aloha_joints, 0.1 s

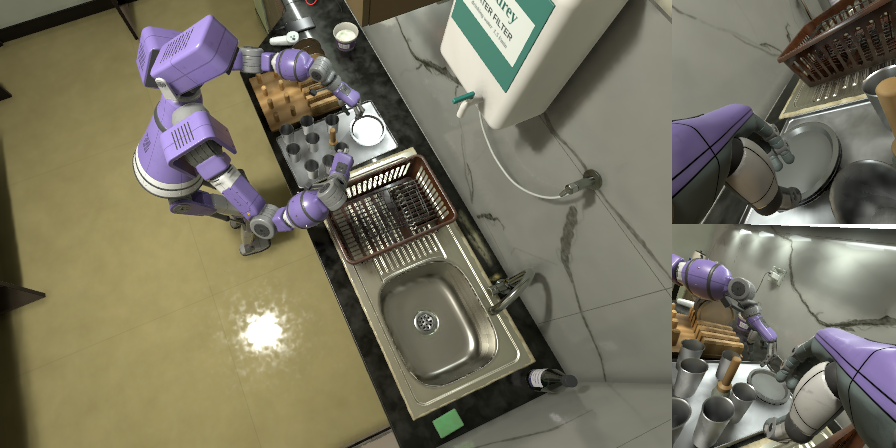R joints 42 41 26 101 92 -96 -34, 457 -333 1054, 17 40 -90, 64 65 41, 42, tips 15 18 125, 24 75 125, 7 75 125, -10 40 66. L joints 80 11 -54 72 54 -53 -7, 623 -78 928, 14 -15 -98, -61 77 -21, 27, tips 15 -26 124, 24 -67 125, 6 -68 125, -10 -41 66. Torso joints 448. Base. Camera 203 -968 2293, 12 33 -94, 92 -39 -2
[1.401, 0.194, -0.946, 1.259, 0.935, -0.932, -0.130, 0.28, 0.015, -0.026, 0.124, 0.024, -0.067, 0.125, 0.006, -0.068, 0.125, -0.010, -0.041, 0.066, 0.741, 0.722, 0.456, 1.756, 1.599, -1.674, -0.600, 0.44, 0.015, 0.018, 0.125, 0.024, 0.075, 0.125, 0.007, 0.075, 0.125, -0.010, 0.040, 0.066, 0.448, 0.000, 0.000, 0.000]

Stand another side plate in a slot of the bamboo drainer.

[1.393, 0.191, -0.950, 1.247, 0.935, -0.904, -0.121, 0.28, 0.015, -0.025, 0.124, 0.024, -0.067, 0.125, 0.006, -0.068, 0.125, -0.010, -0.041, 0.066, 0.739, 0.721, 0.456, 1.754, 1.598, -1.673, -0.602, 0.44, 0.015, 0.018, 0.125, 0.024, 0.075, 0.125, 0.007, 0.075, 0.125, -0.010, 0.041, 0.065, 0.448, 0.000, 0.000, 0.000]
